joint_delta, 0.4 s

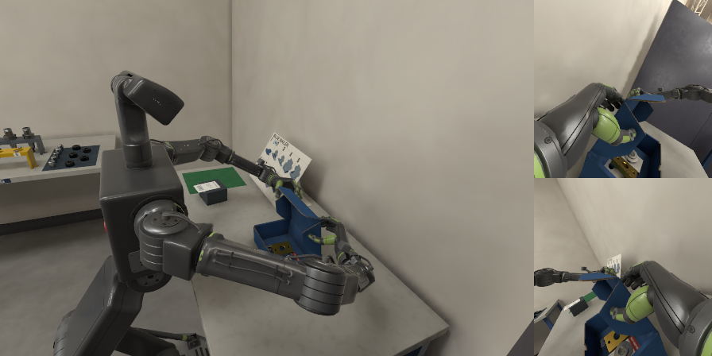R joints 84 42 -120 69 35 60 110, 531 -107 996, -34 91 -25, 81 41 41, 52, tips 16 13 124, 21 80 125, 4 81 125, -12 81 122, -27 83 109. L joints 79 37 -111 57 23 69 119, 540 103 997, -44 -86 -26, -75 51 -41, 52, tips 16 -13 124, 21 -81 125, 4 -81 125, -13 -81 122, -27 -83 109. Torso joints 430. Base. Camera 9 -707 1569, 42 79 -45, 89 -45 5

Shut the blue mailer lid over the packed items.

R457547549574474486296499t500500500i500499500r500500500 L476551520592496482289500t500500501i500500500m500500500r500500500l500500500 T499 B500500500
